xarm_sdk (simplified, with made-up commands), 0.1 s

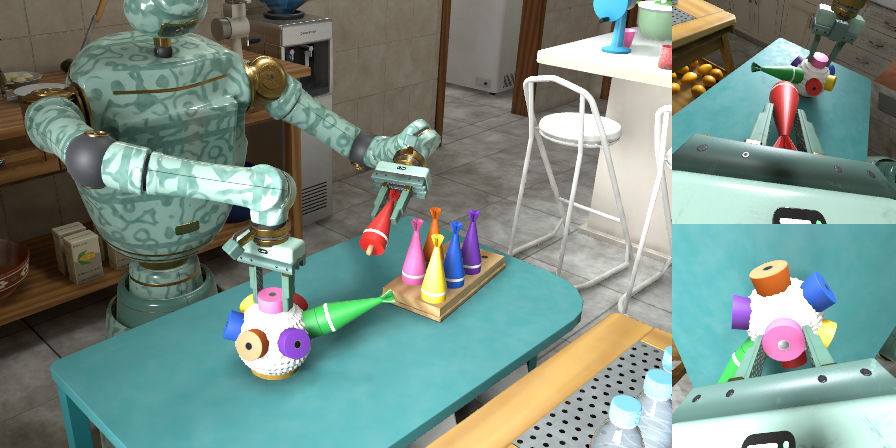R 604 -51 140, 0 0 -100, -90 -43 0, 50. L 566 239 211, 41 -78 -48, -89 -46 -2, 31. Base. Camera 1556 -628 803, -72 54 -42, 60 80 0
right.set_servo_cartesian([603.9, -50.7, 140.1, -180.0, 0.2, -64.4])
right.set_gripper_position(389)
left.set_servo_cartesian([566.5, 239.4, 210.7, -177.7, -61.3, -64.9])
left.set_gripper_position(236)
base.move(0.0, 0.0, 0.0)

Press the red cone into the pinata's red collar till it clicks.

right.set_servo_cartesian([604.5, -51.4, 138.5, -180.2, 0.3, -64.4])
right.set_gripper_position(340)
left.set_servo_cartesian([561.9, 192.4, 181.3, -177.6, -67.2, -65.0])
left.set_gripper_position(220)
